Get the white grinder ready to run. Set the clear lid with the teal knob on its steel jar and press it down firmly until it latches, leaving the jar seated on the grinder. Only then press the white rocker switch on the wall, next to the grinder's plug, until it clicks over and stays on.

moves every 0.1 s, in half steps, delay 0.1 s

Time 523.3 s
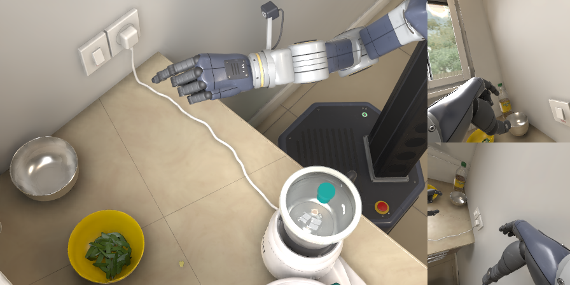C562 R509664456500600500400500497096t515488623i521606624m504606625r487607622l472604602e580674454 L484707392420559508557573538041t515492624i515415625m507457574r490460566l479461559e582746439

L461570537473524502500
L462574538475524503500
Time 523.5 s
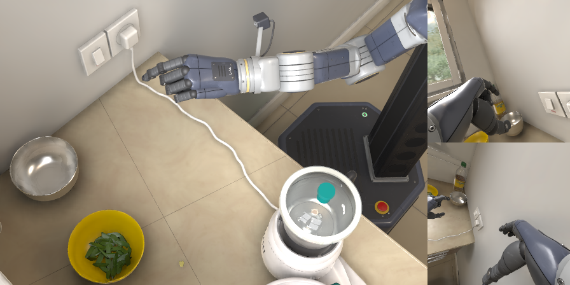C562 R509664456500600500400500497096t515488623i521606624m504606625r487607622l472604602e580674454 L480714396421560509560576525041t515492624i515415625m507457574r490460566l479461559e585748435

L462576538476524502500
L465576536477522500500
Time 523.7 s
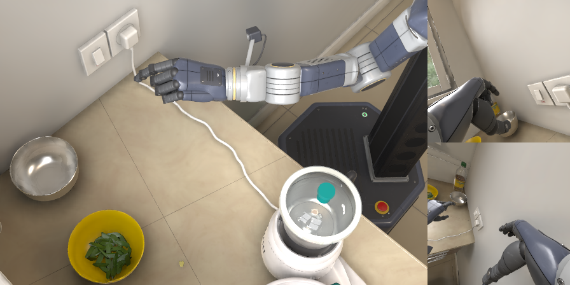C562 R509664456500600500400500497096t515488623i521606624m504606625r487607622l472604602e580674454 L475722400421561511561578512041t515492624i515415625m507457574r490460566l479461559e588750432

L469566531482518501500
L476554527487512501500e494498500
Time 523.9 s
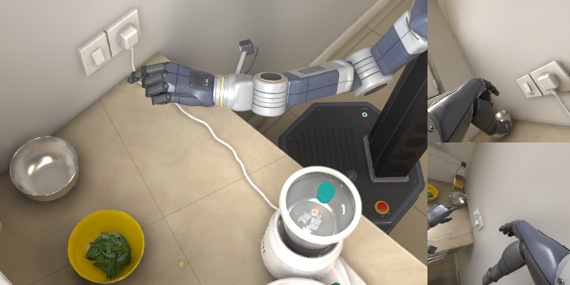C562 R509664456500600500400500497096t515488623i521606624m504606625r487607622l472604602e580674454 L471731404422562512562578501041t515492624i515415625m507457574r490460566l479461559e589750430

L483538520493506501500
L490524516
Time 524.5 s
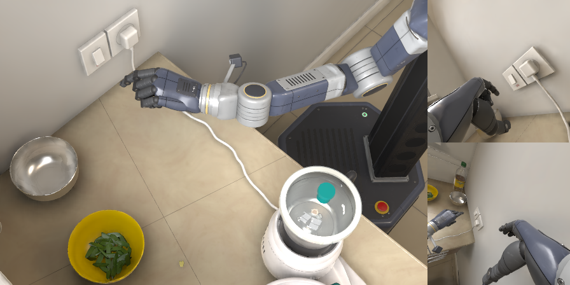C562 R509664456500600500400500497096t515488623i521606624m504606625r487607622l472604602e580674454 L466741408422562513561579492041t515492624i515415625m507457574r490460566l479461559e588750430

Lt505497501i500497500m500500501
Lt530481499i502481497m499501515r500501507l500500501
Lt551458487i505468491m497472545r499493532l499500516
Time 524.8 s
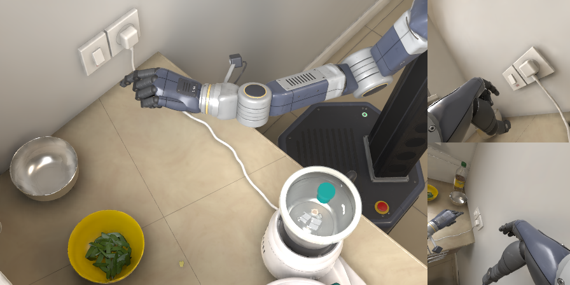C562 R509664456500600500400500497096t515488623i521606624m504606625r487607622l472604602e580674454 L466741408422562513561579492041t516491624i515414626m507457574r490460566l479461559e588750430

Lt549437468i508456479m497419544r495453553l492480540
Lt518429455i509465479m499399513r494408532l484437537
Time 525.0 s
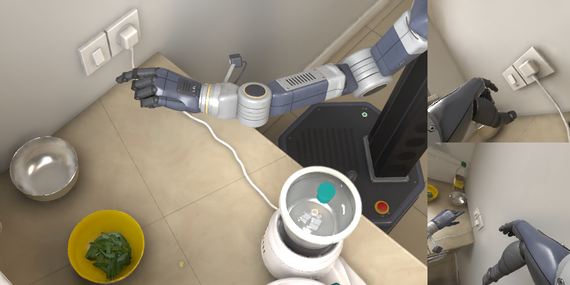C562 R509664456500600500400500497096t515488623i521606624m504606625r487607622l472604602e580674454 L466741408422562513561579492034t546474623i517396622m505455596r489461578l479462564e588750430

Lt488443462i506481486m501425485r494410500l482423510
Lt486471479i503491492r497448481l488444488
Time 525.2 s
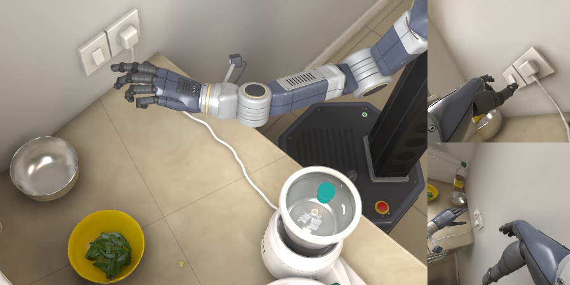C562 R509664456500600500400500497096t515488623i521606624m504606625r487607622l472604602e580674454 L466741408422562513561579492038t575428595i523368607m503383625r486413622l472438602e588750430

Lt492491494i501497497m500494495l496480488
Lt497504506i502506506m500524514r500506504
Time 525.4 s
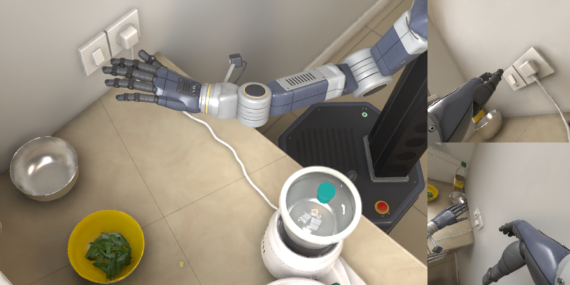C562 R509664456500600500400500497096t515488623i521606624m504606625r487607622l472604602e580674454 L466741408422562513561579492027t562400575i526361602m504353609r483364606l461387594e588750430

Lt492512515i503514512m500580512r503554517l503523512
Lt483517517i502526518m501602472r506594491l513564505
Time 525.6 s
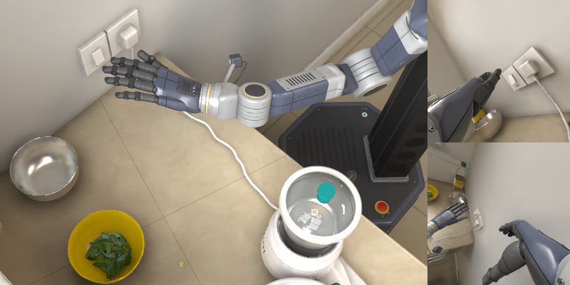C562 R509664456500600500400500497096t515488623i521606624m504606625r487607622l472604602e580674454 L466741408422562513561579492027t561399575i526360600m504354609r483362604l460384591e588750430

Lt476518512i501520513m501574444r507585451l517575472
Lt482511505m501527451r503543444l512550452
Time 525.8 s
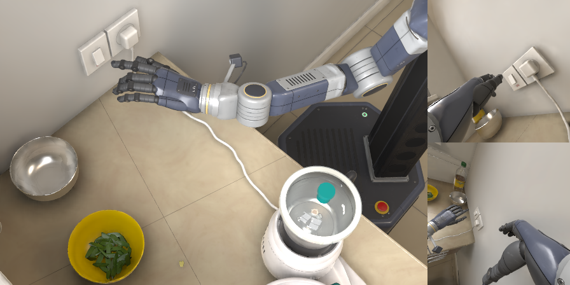C562 R509664456500600500400500497096t515488623i521606624m504606625r487607622l472604602e580674454 L466741408422562513561579492000t552410590i529375613m505434617r487421619l466413604e588750430

Lt490505501i500507503l507515464
Lt498502499m500500493l503500488
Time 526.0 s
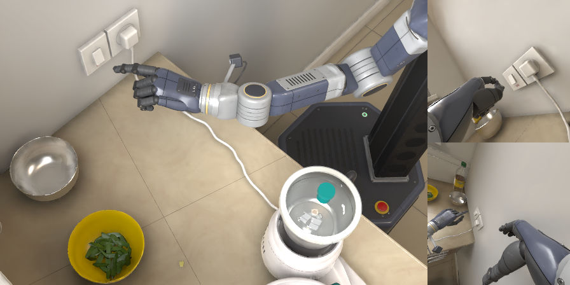C562 R509664456500600500400500497096t515488623i521606624m504606625r487607622l472604602e580674454 L466741408422562513561579492000t536419594i529386620m505461573r490464572l476463570e588750430

Lt500502500m500499495r500499494l501499495
L499502507
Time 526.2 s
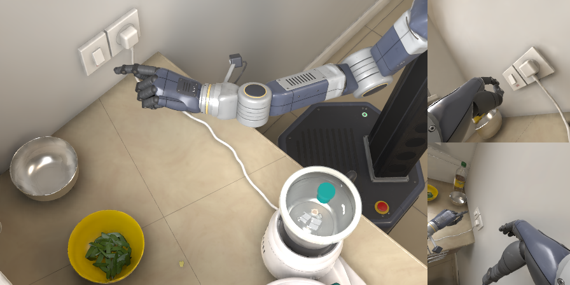C562 R509664456500600500400500497096t515488623i521606624m504606625r487607622l472604602e580674454 L466741408422562513561579492000t533420594i529389621m505461569r490463564l478464559e588750430

L493508513r500500498l500500498
L487514521t499501500r500500499l500500499
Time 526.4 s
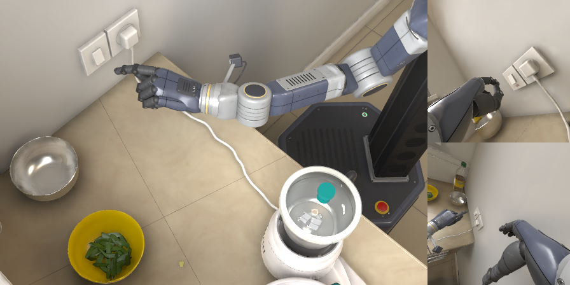C562 R509664456500600500400500497096t515488623i521606624m504606625r487607622l472604602e580674454 L466741408422562513561579492000t534421594i529390621m505460565r490463560l478463555e588750430

L482520530t499500500
L480518534
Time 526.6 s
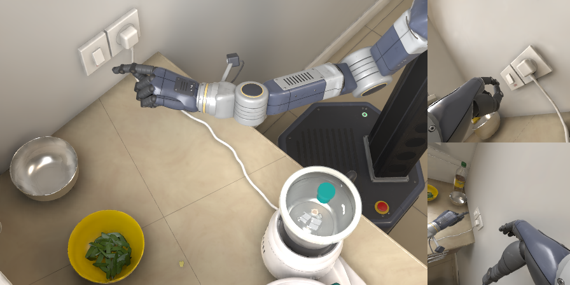C562 R509664456500600500400500497096t515488623i521606624m504606625r487607622l472604602e580674454 L465743410422562513561579492000t533422594i529390621m505460564r490463559l478463555e588750430

L479514533
L482510527
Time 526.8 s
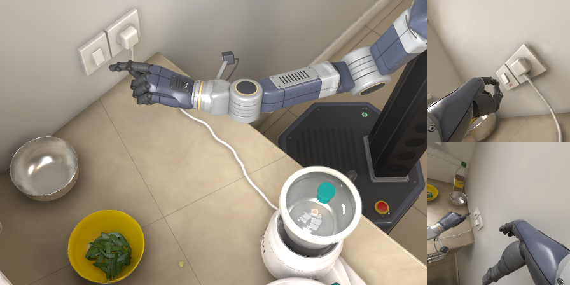C562 R509664456500600500400500497096t515488623i521606624m504606625r487607622l472604602e580674454 L462745414422562513561579492000t533422594i529390621m505460564r490463559l478463555e587750431

L486504520
L492500514
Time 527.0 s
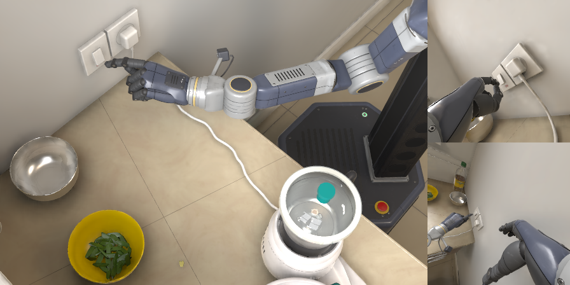C562 R509664456500600500400500497096t515488623i521606624m504606625r487607622l472604602e580674454 L460747417422562513561579492000t533422594i529390621m505460564r490463559l478463555e586749431

L493500513
L492498511
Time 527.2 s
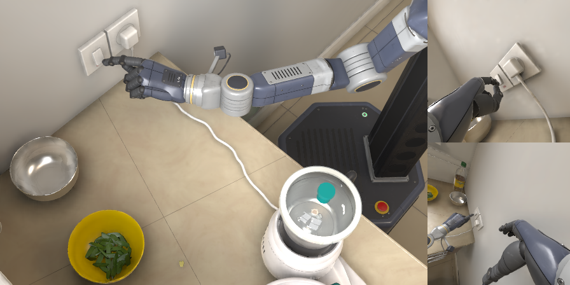C562 R509664456500600500400500497096t515488623i521606624m504606625r487607622l472604602e580674454 L458747418422562513561579492000t533422594i529390621m505460564r490463559l478463555e586749432

L493498513
L494498511
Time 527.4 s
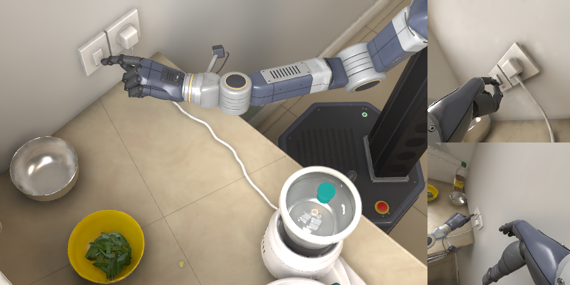C562 R509664456500600500400500497096t515488623i521606624m504606625r487607622l472604602e580674454 L458747418422562513561579493000t533422594i528391622m505460564r490463559l478463555e585748432

hold
Li502497499
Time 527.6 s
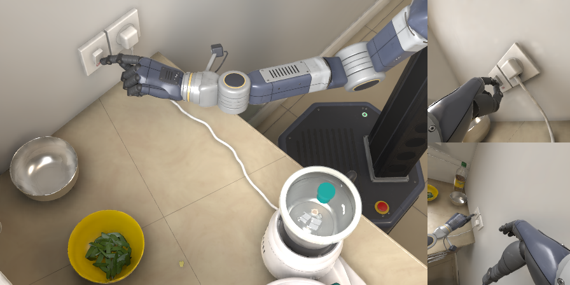C562 R509664455500600500400500497096t515488623i521606624m504606625r487607622l472604602e580674454 L457747419422561513561579493000t533422594i527393622m505460564r490463559l478463555e585748432

hold
Li503496499
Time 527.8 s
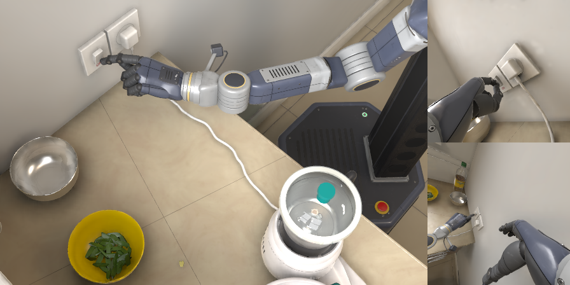C562 R509664455500600500400500497096t515488623i521606624m504606625r487607622l472604602e580674454 L457747419422561513561579493000t533422594i527393622m505460564r490463559l478463555e585748432

L503500503
L513500493i504495498
L527494479i504495498
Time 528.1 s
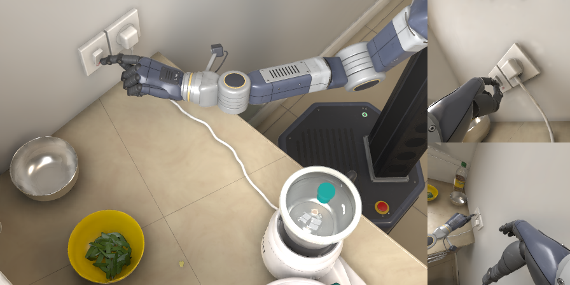C562 R509664456500600500400500497096t515488623i521606624m504606625r487607622l472604602e580674454 L457747419422561513561579493000t533422594i527392622m505460564r490463559l478463555e585748432

L541486462i501498499
L549476453i499501500
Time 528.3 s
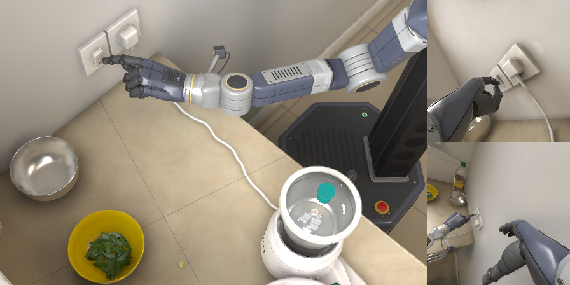C562 R509665456500600500400500497096t515488623i521606624m504606625r487607622l472604602e580674454 L459747417422562513561579492000t533422594i531389621m505460564r490463559l478463555e586749431

L554468449i498502501
R503500503 L551466452
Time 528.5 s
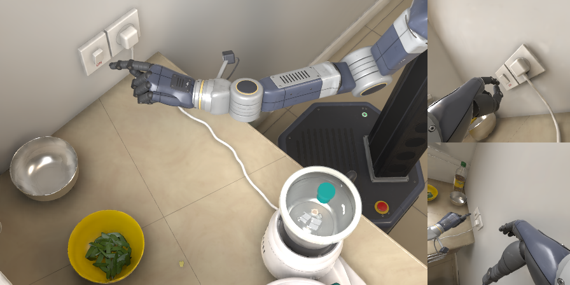C562 R509664456500600500400500497096t515488623i521606624m504606625r487607622l472604602e580674454 L463745413422562513561579492000t533422594i531388621m505460564r490463559l478463555e589750430

L544466459
L535470470
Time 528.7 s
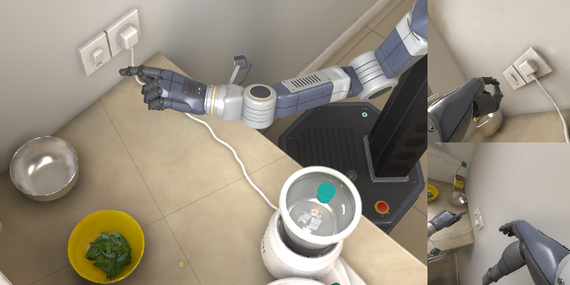C562 R509664455500600500400500497096t515488623i521606624m504606625r487607622l472604602e580674454 L469742407422562513561579492000t533422594i529389621m505460564r490463559l478463555e591751428

R501498504 L527478479
L518488487
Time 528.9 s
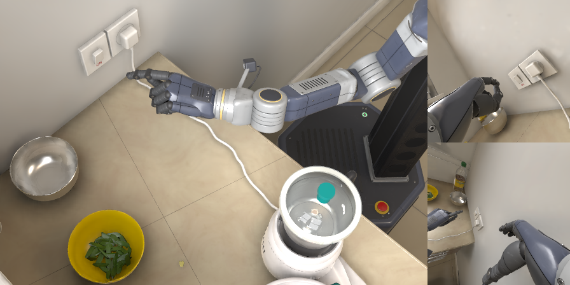C562 R509665456500600500400500497096t515488623i521606624m504606625r487607622l472604602e580674454 L473738403422562513561579493000t533422594i529390621m505460564r490463559l478463555e592751427

L508494494
hold
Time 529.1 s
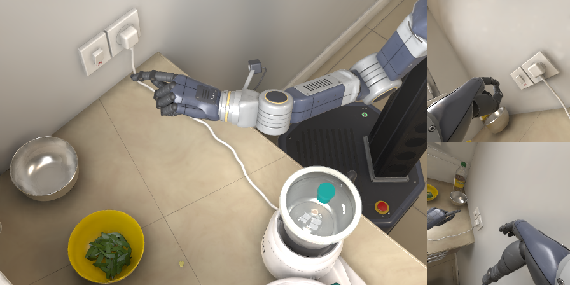C562 R509664456500600500400500497096t515488623i521606624m504606625r487607622l472604602e580674454 L476736401422562513561579492000t533422594i529390621m505460564r490463559l478463555e593752427

hold
hold
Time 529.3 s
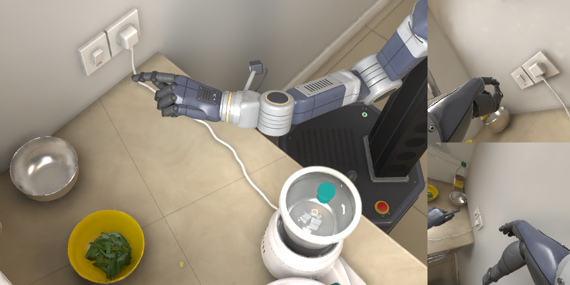C562 R509664456500600500400500497096t515488623i521606624m504606625r487607622l472604602e580674454 L476736400422562513561579492000t533422594i529390621m505460564r490463559l478463555e593752427

hold
hold
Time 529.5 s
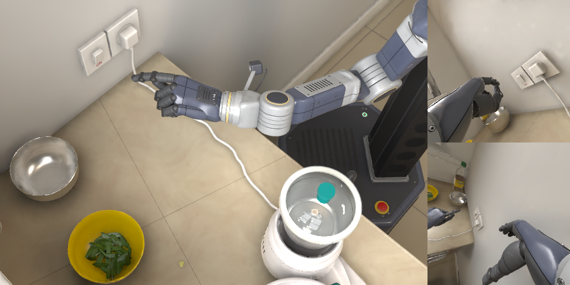C562 R509664456500600500400500497096t515488623i521606624m504606625r487607622l472604602e580674454 L476736400422562513561579492000t533422594i529390621m505460564r490463559l478463555e593752427

hold
hold
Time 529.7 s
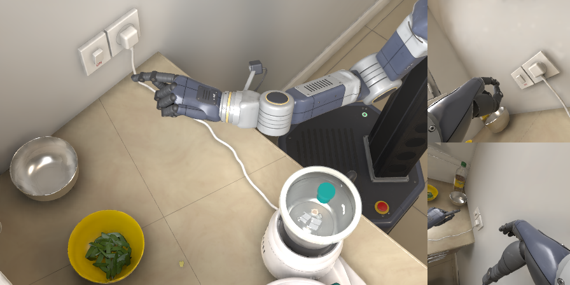C562 R509664456500600500400500497096t515488623i521606624m504606625r487607622l472604602e580674454 L476736400422562513561579492000t533422594i529390621m505460564r490463559l478463555e593752427

hold
hold
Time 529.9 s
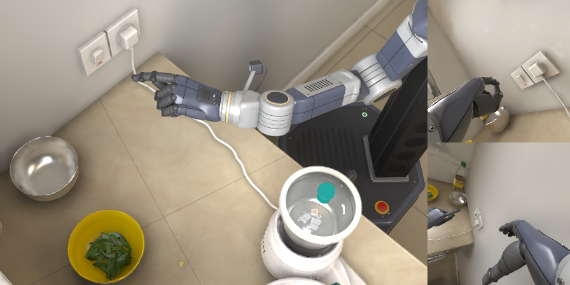C562 R509664456500600500400500497096t515488623i521606624m504606625r487607622l472604602e580674454 L476736400422562513561579492000t533422594i529390621m505460564r490463559l478463555e593752427

done
